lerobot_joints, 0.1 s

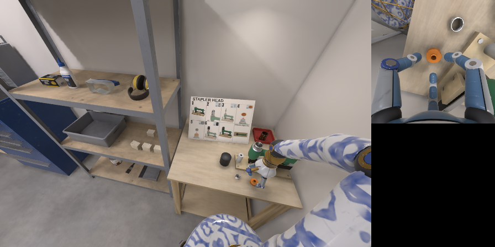R joints 41 30 36 120 -27 39 12, 443 -78 54, 0 0 -100, 100 0 0, 54, tips 0 -35 147, 30 17 147, -30 17 147. Torso joints 461. Head 18 42. Camera 20 177 732, 71 23 -67, 31 -95 0
{"j1.pos": 41.5, "j2.pos": 29.7, "j3.pos": 35.6, "j4.pos": 119.9, "j5.pos": -27.3, "j6.pos": 38.7, "j7.pos": 12.2, "grip.pos": 38, "thumb_x.pos": 0.0, "thumb_y.pos": -35.2, "thumb_z.pos": 146.5, "index_x.pos": 29.9, "index_y.pos": 17.1, "index_z.pos": 146.5, "middle_x.pos": -30.2, "middle_y.pos": 17.4, "middle_z.pos": 146.6, "t1.pos": 460.7, "pan.pos": 18.1, "tilt.pos": 42.0}

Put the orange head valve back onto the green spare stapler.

{"j1.pos": 40.7, "j2.pos": 30.3, "j3.pos": 34.8, "j4.pos": 120.3, "j5.pos": -28.2, "j6.pos": 37.4, "j7.pos": 12.9, "grip.pos": 38, "thumb_x.pos": 0.0, "thumb_y.pos": -34.7, "thumb_z.pos": 146.5, "index_x.pos": 29.6, "index_y.pos": 17.0, "index_z.pos": 146.4, "middle_x.pos": -30.0, "middle_y.pos": 17.4, "middle_z.pos": 146.5, "t1.pos": 460.8, "pan.pos": 18.1, "tilt.pos": 42.0}
